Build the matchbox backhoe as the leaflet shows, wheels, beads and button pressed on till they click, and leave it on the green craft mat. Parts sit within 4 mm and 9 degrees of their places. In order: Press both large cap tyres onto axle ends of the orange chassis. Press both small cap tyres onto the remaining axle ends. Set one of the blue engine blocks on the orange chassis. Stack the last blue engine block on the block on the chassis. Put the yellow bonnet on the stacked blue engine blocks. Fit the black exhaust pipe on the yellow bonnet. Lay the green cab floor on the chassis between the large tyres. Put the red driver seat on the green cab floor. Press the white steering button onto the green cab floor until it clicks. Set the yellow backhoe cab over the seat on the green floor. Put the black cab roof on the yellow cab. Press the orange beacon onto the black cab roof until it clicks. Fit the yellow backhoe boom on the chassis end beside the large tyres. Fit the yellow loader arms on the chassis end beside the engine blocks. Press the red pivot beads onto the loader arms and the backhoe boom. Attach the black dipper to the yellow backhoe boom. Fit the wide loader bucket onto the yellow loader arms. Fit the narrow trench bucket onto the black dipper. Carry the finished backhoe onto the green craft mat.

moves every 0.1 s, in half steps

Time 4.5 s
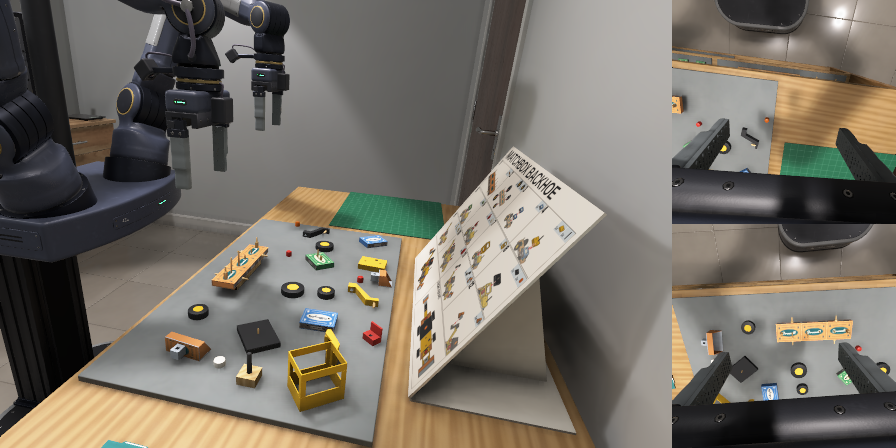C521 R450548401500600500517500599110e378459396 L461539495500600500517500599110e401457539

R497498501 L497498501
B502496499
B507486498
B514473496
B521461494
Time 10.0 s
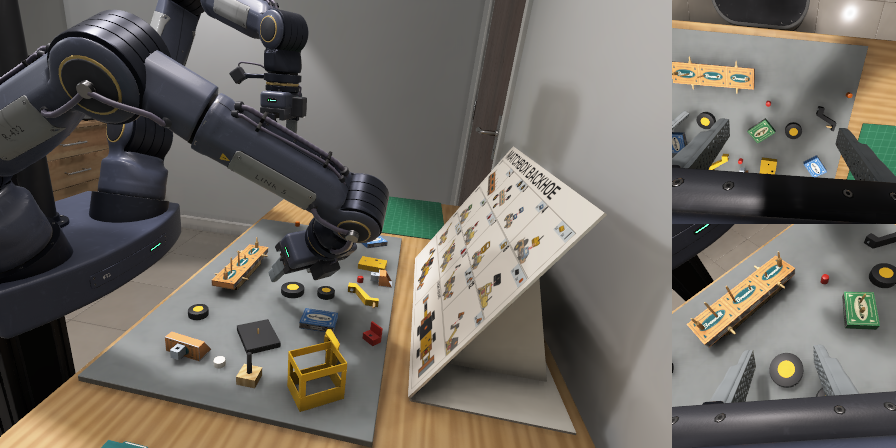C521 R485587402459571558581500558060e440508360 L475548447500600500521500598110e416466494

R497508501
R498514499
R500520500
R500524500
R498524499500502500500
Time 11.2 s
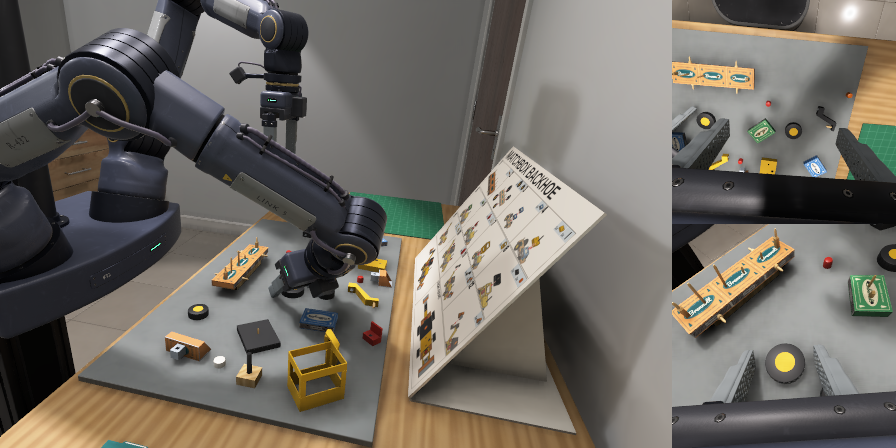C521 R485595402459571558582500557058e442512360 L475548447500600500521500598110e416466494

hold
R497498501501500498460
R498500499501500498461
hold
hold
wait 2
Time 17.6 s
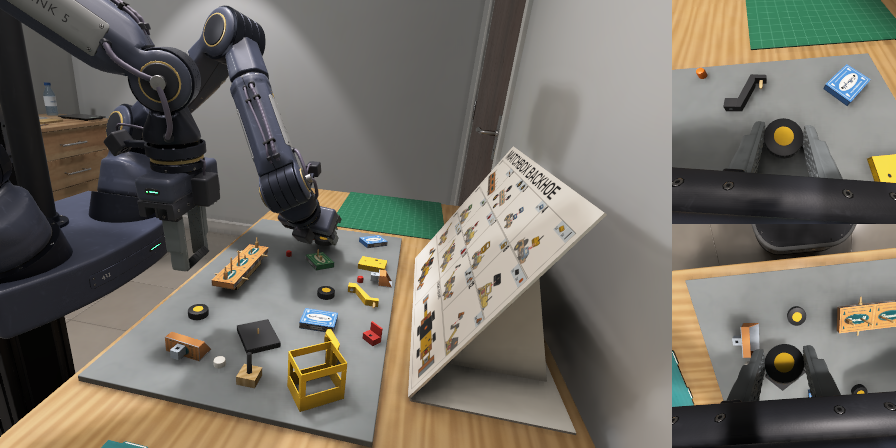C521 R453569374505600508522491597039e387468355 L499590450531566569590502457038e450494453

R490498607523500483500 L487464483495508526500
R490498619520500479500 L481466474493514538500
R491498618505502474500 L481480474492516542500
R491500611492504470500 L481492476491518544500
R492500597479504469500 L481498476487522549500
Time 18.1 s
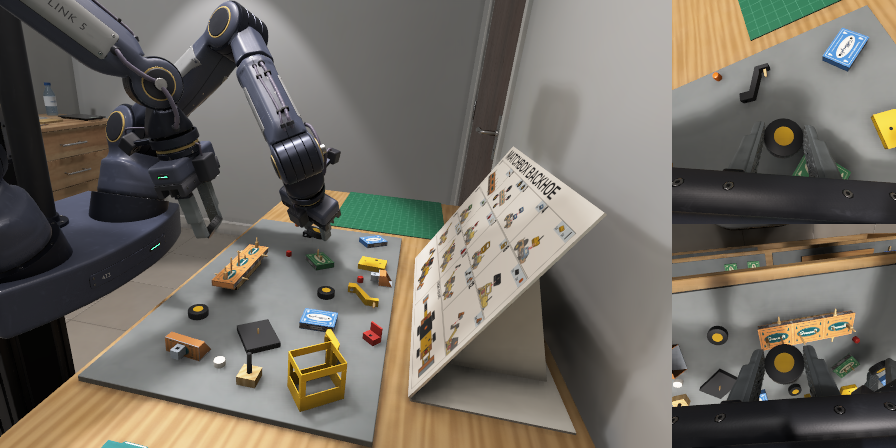C521 R451570404528595512519482596039e384465360 L495585444513578560577530444038e451491460

R493500582470506470500 L479498474483524554500
R494510572469508468500 L476500471480528557500
R493526568472506465500e527496622 L475500468475532559500
R496548560481504464500e527508641 L475498468474532557500
R498566548490502463500e514524666 L476500471473530552500
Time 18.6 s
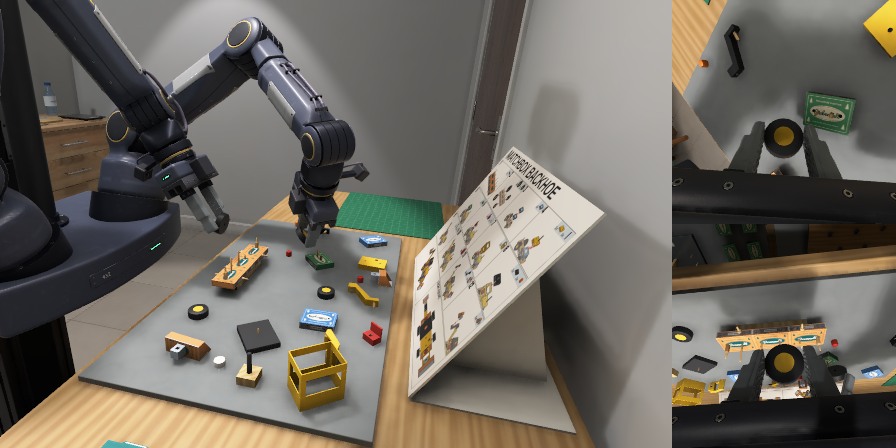C521 R450578422556582488522500598039e390464391 L489584435482589543536546419038e457497467

R498572537493500466500e507542668 L477500469470530549500
R501564528496500475500e512550636 L477498469466532549500
R509552516499502485500e519546591 L475500468461532550500
R513532505 L478500471464528543500
R509518499501500498500 L480502472469524536500
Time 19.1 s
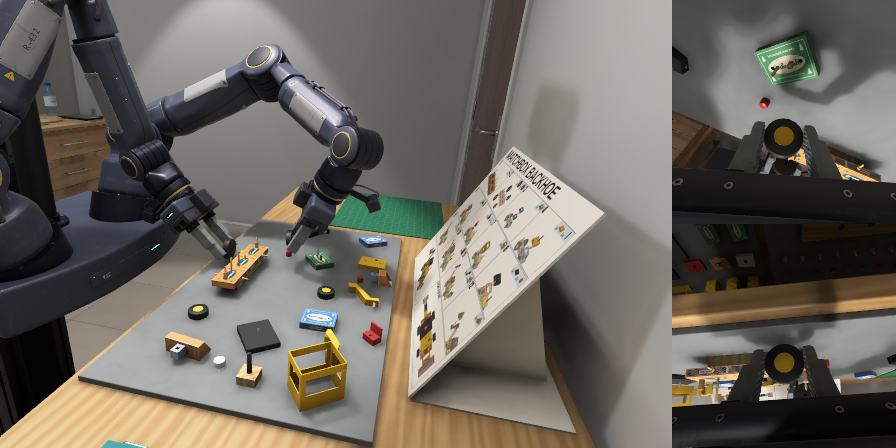C521 R452592428569571485522500598039e394475422 L483585427453585523494523403038e464508471

R503506497 L478508471470520532500
L476518472471518528500
L475526481478514520500
L475528487485508512500
L480522495
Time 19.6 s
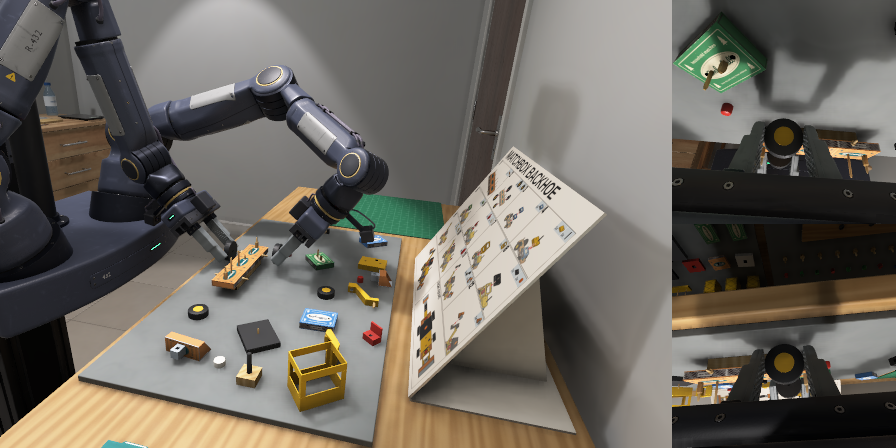C521 R452593427569571485522500598039e395476422 L477591422439578514479500402038e469517472

L485514499497500501500
L494506500500500500500
L496500501
hold
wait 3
L499498497
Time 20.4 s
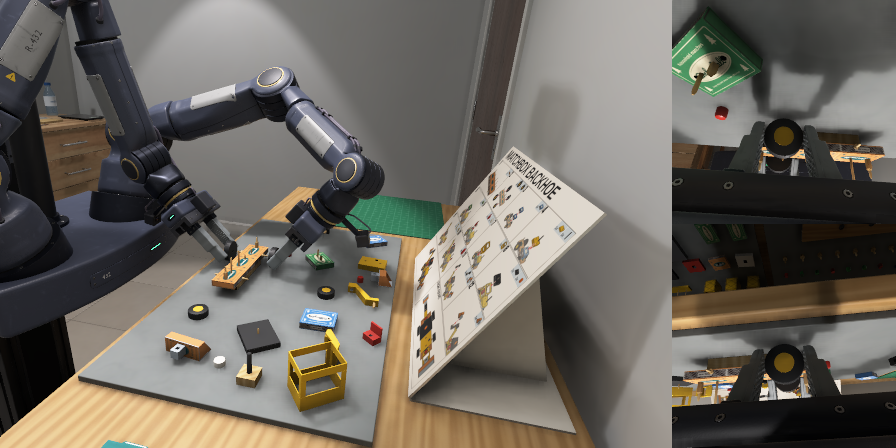C521 R452592427569571485522500598039e395476422 L476592422439578513478500402038e469518473

hold
hold
hold
R500498500 L496500501
R503498499500498500500 L492498504
R503498499 L492498504
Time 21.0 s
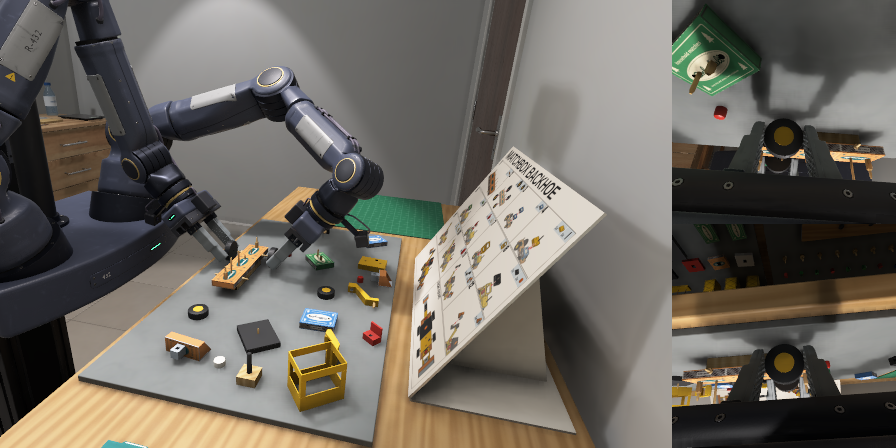C521 R453592427569571485521500598039e395476422 L475592422439578514478500402038e469518473

R503498497499498502500 L492498504
R507498498 L489498502
R509498499 L489498502
R507498498 L489498500
R505498498 L491498501
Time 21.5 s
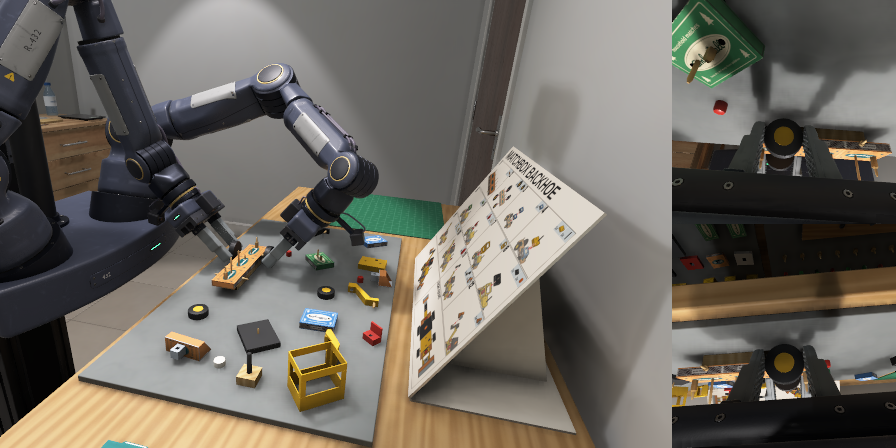C521 R455592427568572486520500598039e397475421 L473592423439578513479500402038e469516475

hold
hold
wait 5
R501500498 L496500501
R503500497 L492500499
R508500496 L489498500
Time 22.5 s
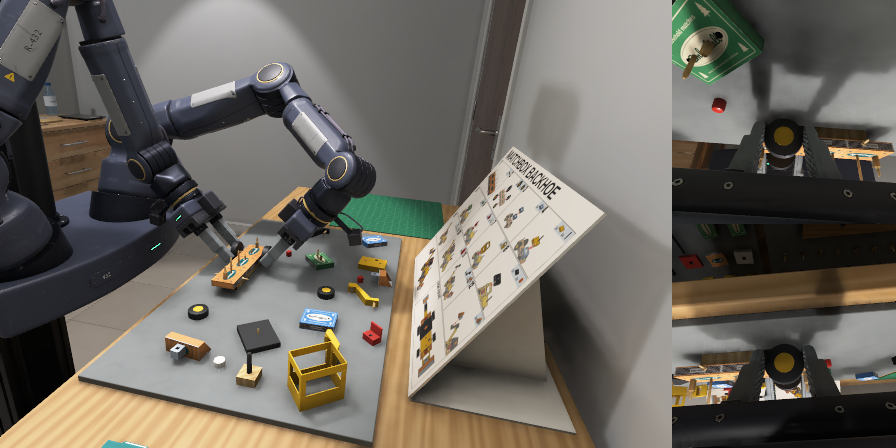C521 R456592427568572486520500598039e397476421 L472592423439578514478500402038e468516475

R510498497 L487498502
R514498496 L482500504
R518498496 L477500505501500503500
R521498495 L476500502
L473502503
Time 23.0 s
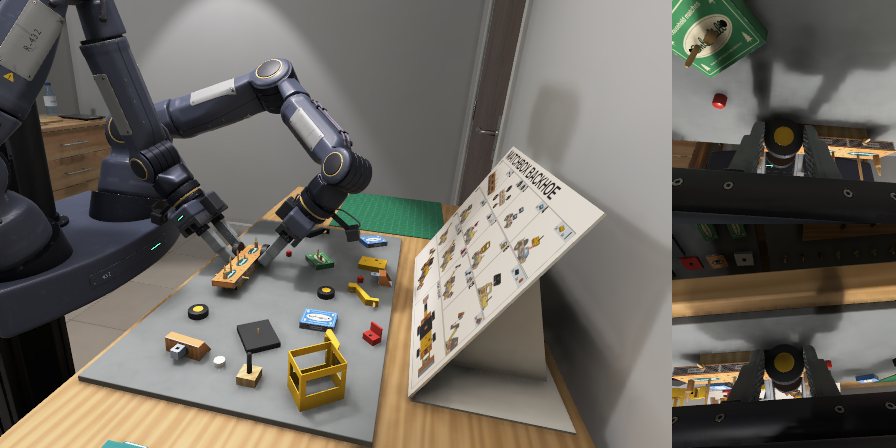C521 R457593426567573486520500598039e398475420 L472591423441580512480500402038e468514477

R523496493
hold
R521496495500502494500
hold
hold
R518496496 L478504501
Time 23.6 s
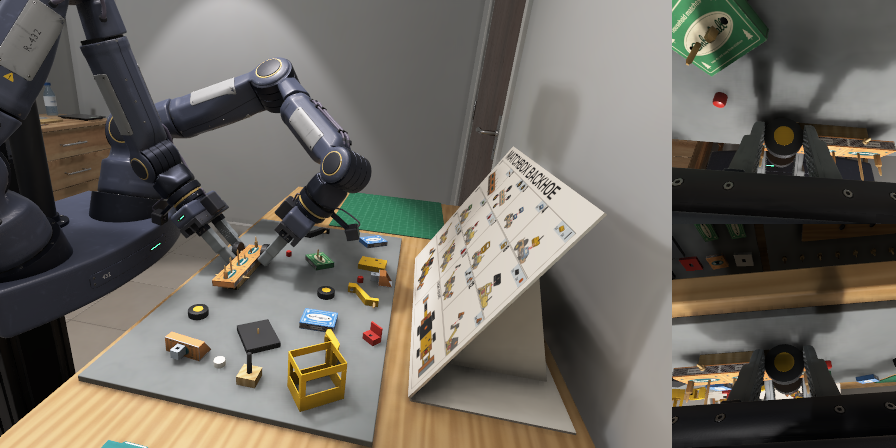C521 R457593426567573486520500598039e398475420 L471591423441580512480500402038e468514477

R515496495 L481504500
R508496496 L487504500
R501496498 L494502498
R498496499 L498502499
R496498501 L501502498
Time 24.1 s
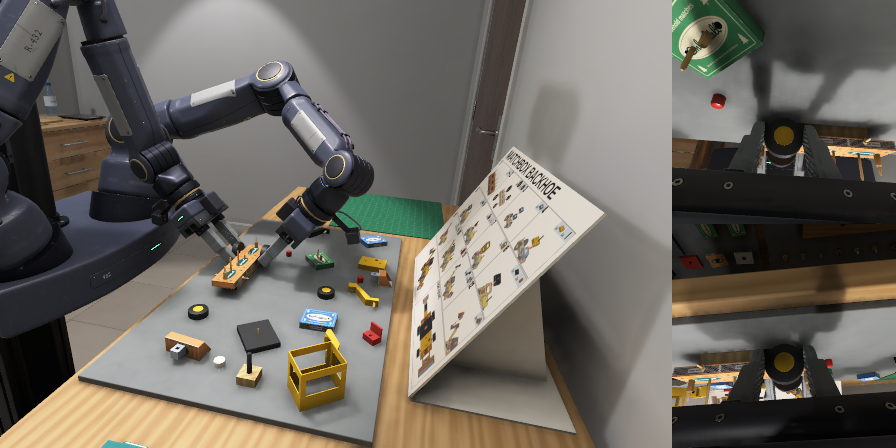C521 R457592426568572486521500598039e398475420 L471592423439578513479500402038e468515476

R493498502
hold
hold
L503500499
R495498502500498500511 L503500499499500497511
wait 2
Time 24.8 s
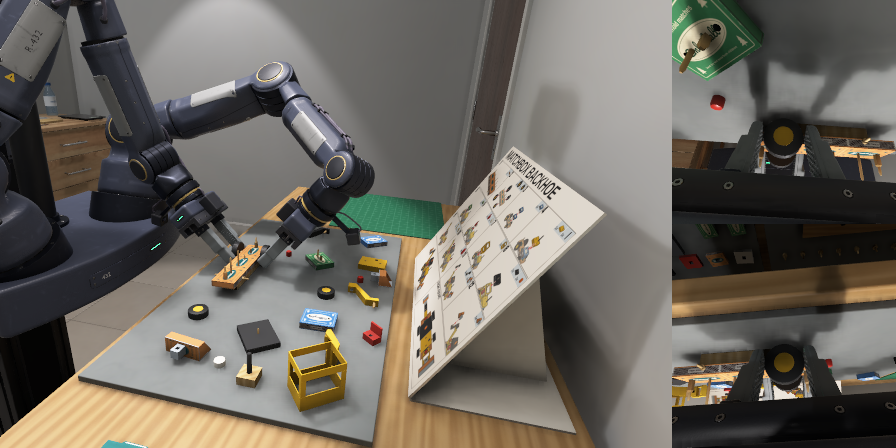C521 R456592426568572486520500598047e398476420 L472592423439578513479500402049e468515476

L501500498500500500500
R496496499 L500498500
R492492499 L505488498
R485486501 L514478496
R475476504 L519472494503496499500
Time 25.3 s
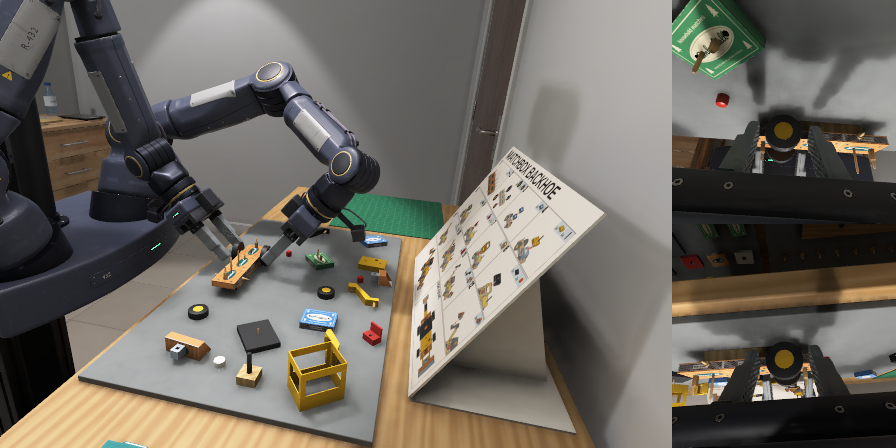C521 R454590427568572486520500598050e396474419 L474589423438578513479500402049e468515475

R470468500499500502500e464476477 L522472493505490498500
R479468486497496509500e473470457 L518480491513476494500
R492472470496492518500 L512492489522462493500
R502476452495486526500 L511500487526450492500
R508476441493482532500e518476377 L511500487528444493500
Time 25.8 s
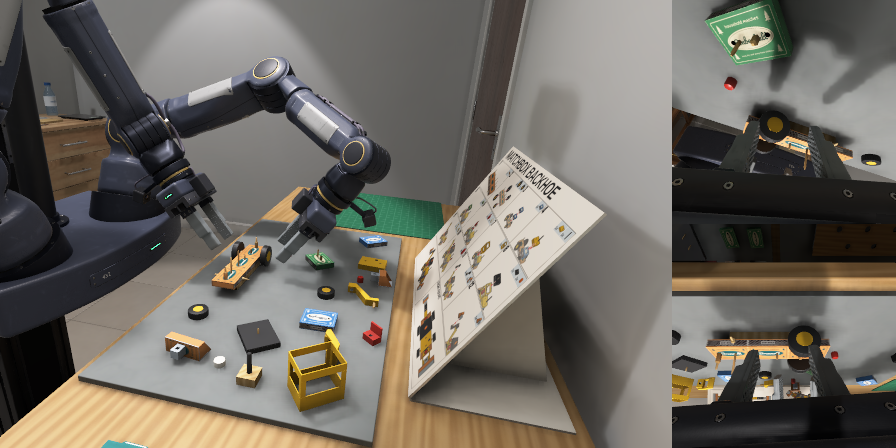C521 R451583419557581488512506599050e391467404 L479586420440579507512517402049e467513473

R510474436494480536500e527486357 L511498487530444493500
R510474434494478536500e522498357 L509500486527446495500
R510474434494478534500e512508375 L508500488527448497500
R511474432496476535500 L510498489526446498500
R510474427498474537500 L511498487528444499500
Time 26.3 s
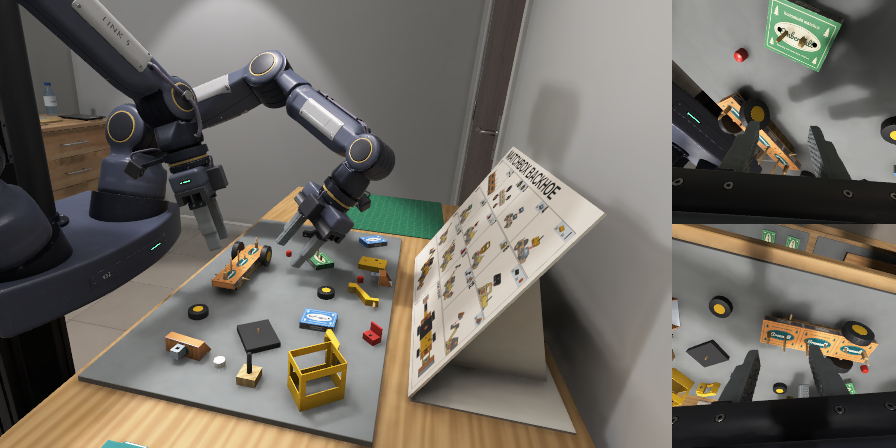C521 R455576401530595494489510599050e394466369 L482586416441581497558539428049e466511471

R510474429499472538500 L511500487528442499500
R509472431502472537500 L513500488531434502500
R509474438503474533500 L513500486534428506500
R506482453504482525500 L514500484535424508500
R504490472503488516500 L515500482535422510500
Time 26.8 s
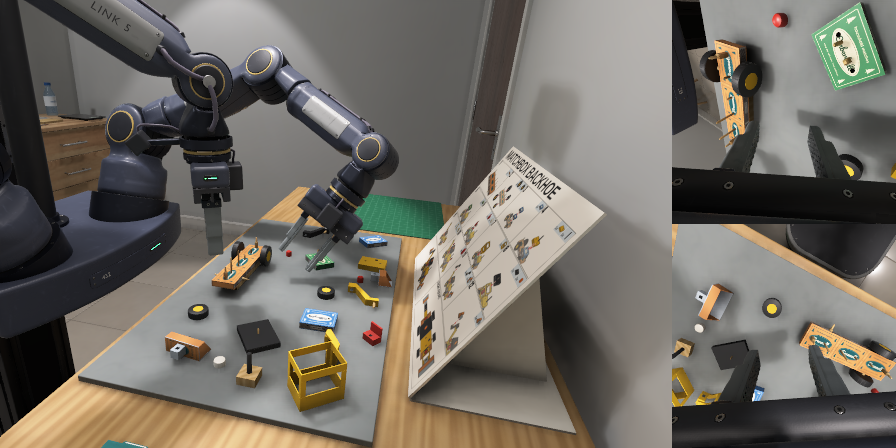C521 R458570385502600500467500594050e395470357 L486586412444581484583556492049e465509470

R500494487 L516498484534424512500
R499498497499498502500 L516498484533426514500
L514500484535424516500
L514500484533424520500
L513500486531426521500
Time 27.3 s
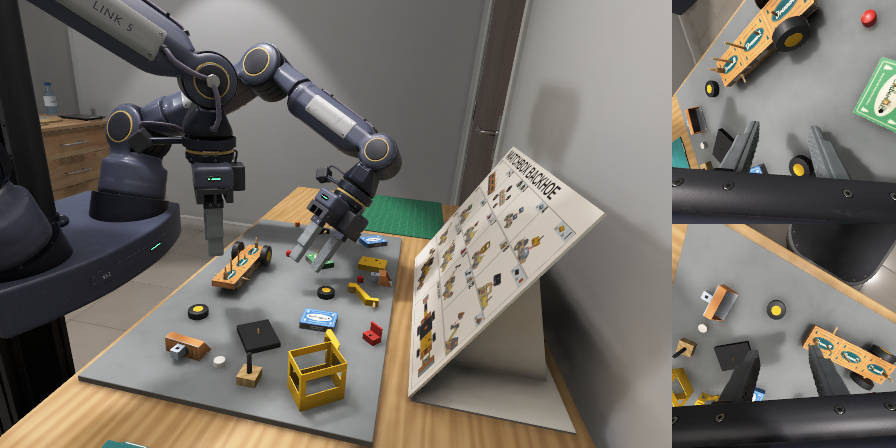C521 R458569384500600500465500594050e396470356 L491587407447580471553558562049e464508467

L514500484532426524500
L514498484531426528500
L514500484530426530500
L516500484529426531500
L514500484529428533500
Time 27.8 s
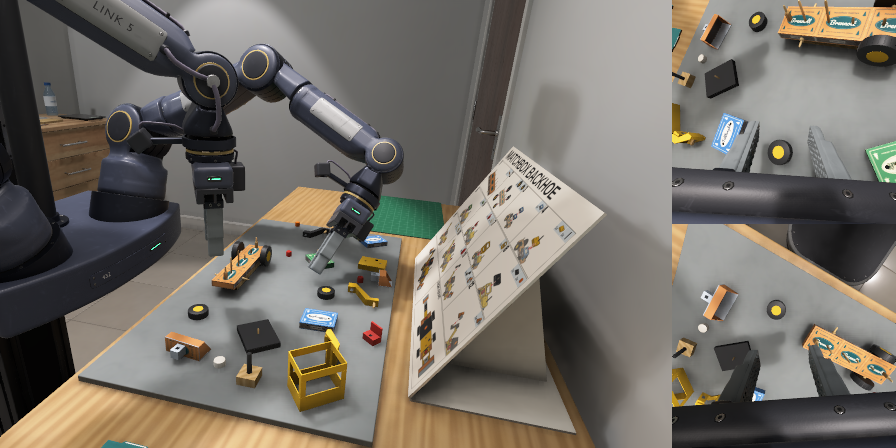C521 R458569384500600500465500594050e396470356 L495587403451576458483539590049e464508465

L514500484528430535500
L514500484527432537500
L513498486524438536500
L513498488520446533500
L507500492514464522500
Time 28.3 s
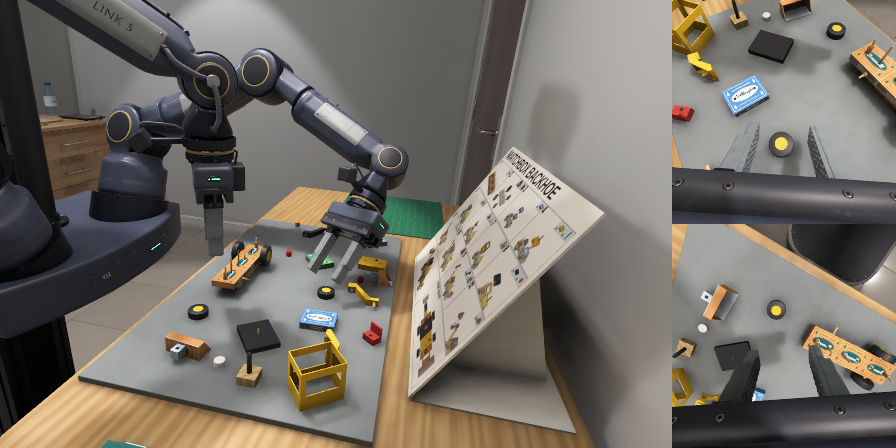C521 R458569384500600500465500594050e396470356 L499587399454572448431508572049e464510463

L502500494508476513500
L498498499504490508500
L499498502
L499500502500500500500
hold
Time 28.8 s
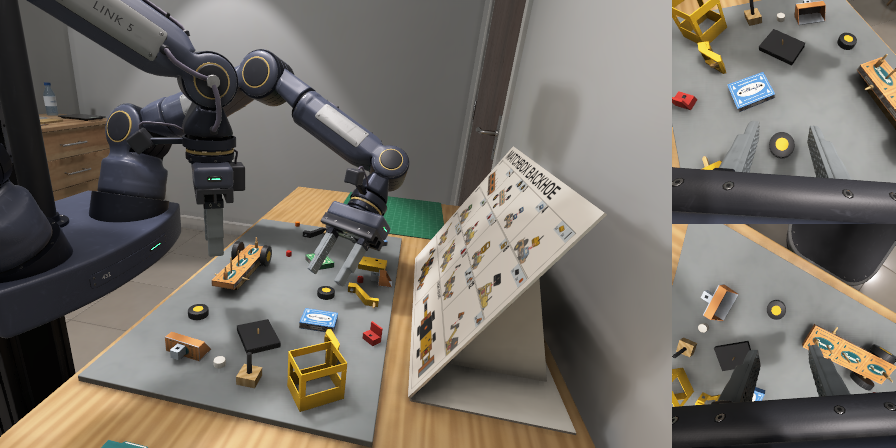C521 R458569384500600500465500594050e396470356 L500587398455571446423499564049e464510463

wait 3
L497498501
hold
hold
L497502501
L497506501
L497514501
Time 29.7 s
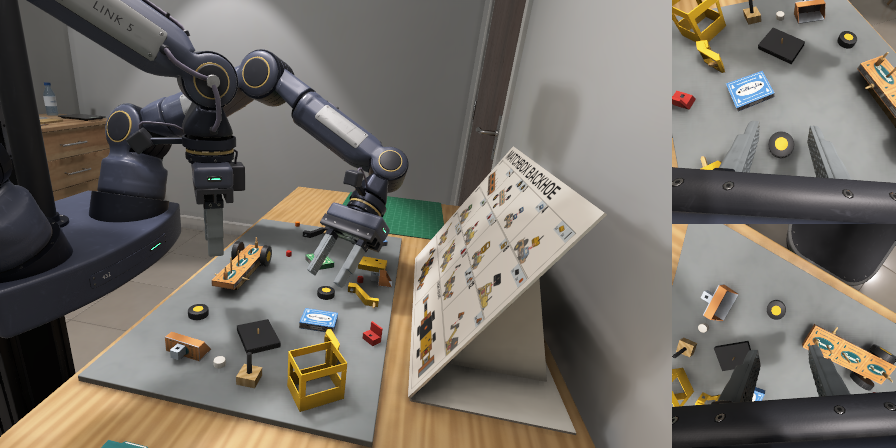C521 R458569384500600500465500594050e396470356 L500588398455571446423500564049e464510463

L497522501
L497524501
L500524500
L500516500
L497510501
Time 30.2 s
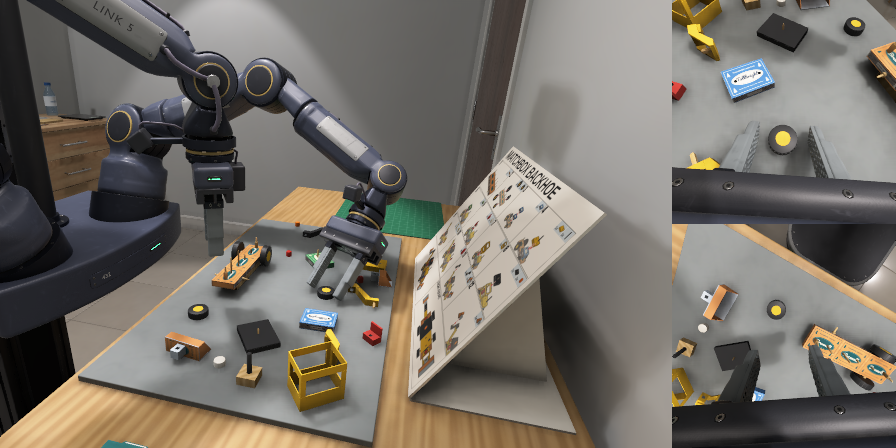C521 R458569384500600500465500594050e396470356 L500594398455571446423499564049e466514462

L497502501
hold
L498498499499500497460
L498498499498500499460
L499498502500500500460
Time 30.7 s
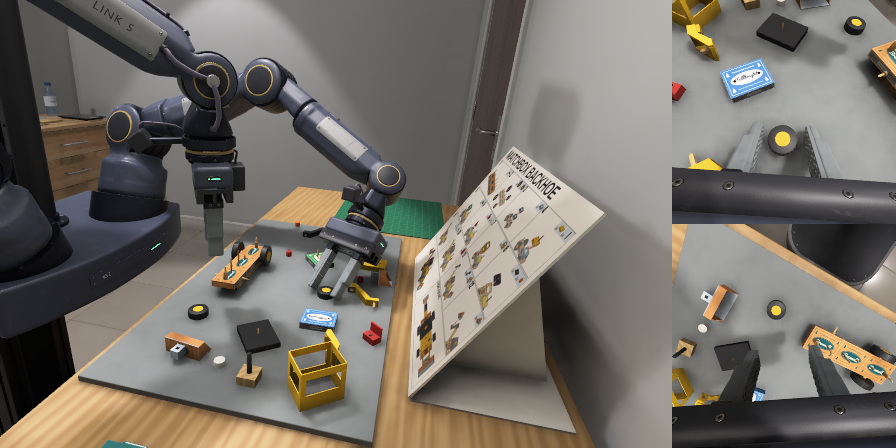C521 R458569384500600500465500594050e396470356 L499595398455571445423500564034e466514463

L499500502500500500460
hold
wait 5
L497488501
L497478501
R496502499498500506500 L494472506501502496500
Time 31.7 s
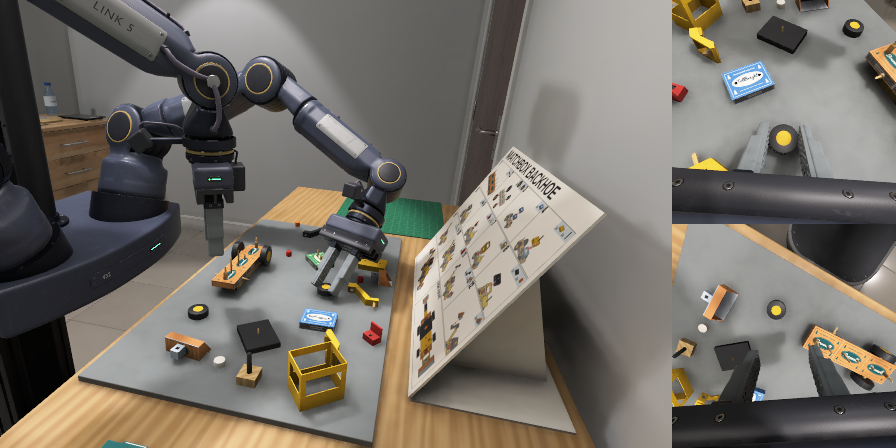C521 R458569384500600500465500594050e396470356 L500592398455571445423500564028e465513463

R494508498495500513500 L488472515501506490500
R491518495490500524500 L478470533503516478500
R486526491486500535500 L466472549505528468500
R484534490482500545500 L455466567508538458500
R482538490480500550500 L447462579513546451500
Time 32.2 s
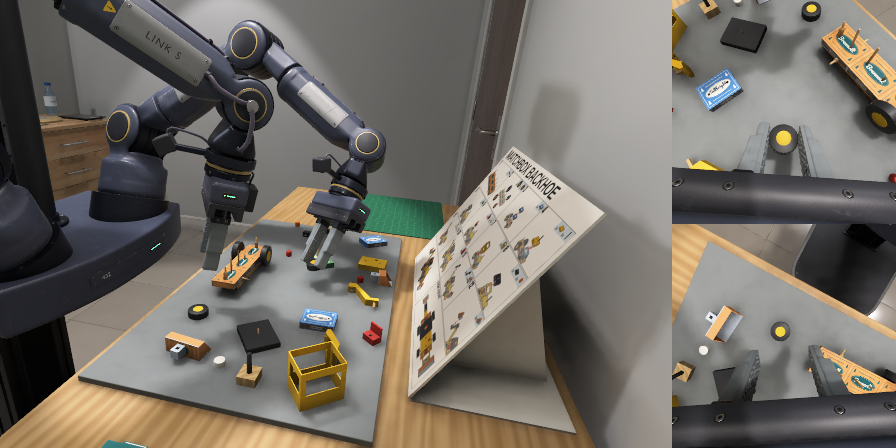C521 R455575382473596490465500594050e411476360 L493585409464582456439515578028e456495468

R481538489480500552500 L443460584515552450500
R481538489480500552500 L443460586518554453500
R484536490481500548500 L442458588523558459500
R486530491486500542500 L443460586524558462500
R490520492490500528500 L448464577524552468500
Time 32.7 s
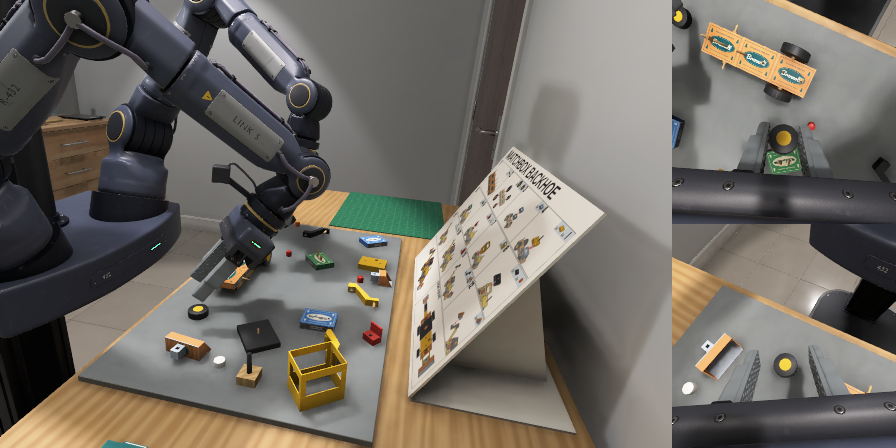C521 R451585379434571476465500594050e434494368 L478574432487598484493515599028e432472479

R491512495492500516500 L455468567524546474500
R494506498495498507500 L468476548519534483500
R498502499 L479486529512520489500
R500500500500500500500 L489494513506508496500
L497496503503502499500
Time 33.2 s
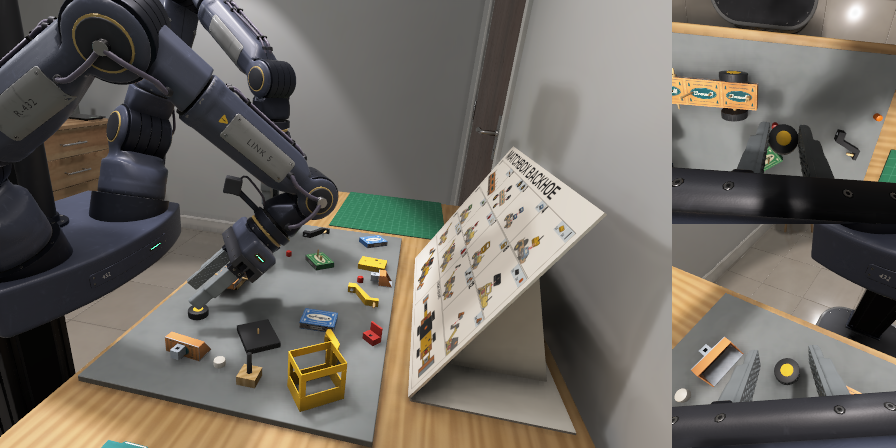C521 R450587379428564473465500594050e437499370 L470569443500600499520501598028e420466485

hold
R498498499
hold
hold
R497502501
R497508501
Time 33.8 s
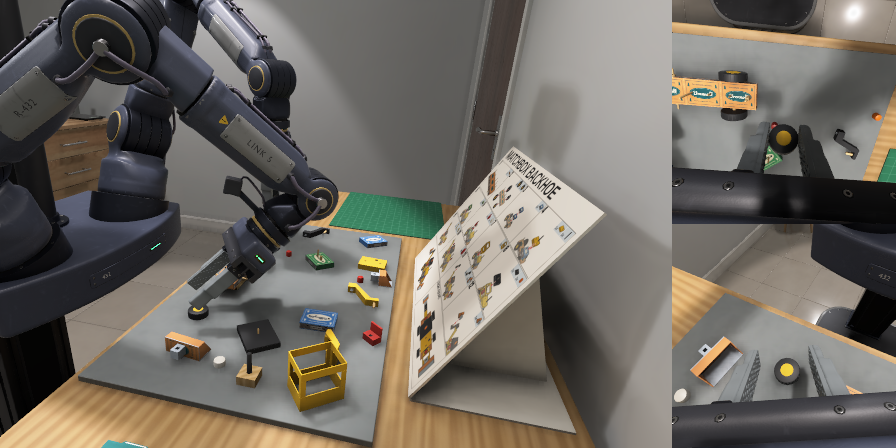C521 R450587379428564473465500594050e437499370 L470569443500600500520500598028e420466485

R497516501
R498522499
R498524499
R497522501
R497518501
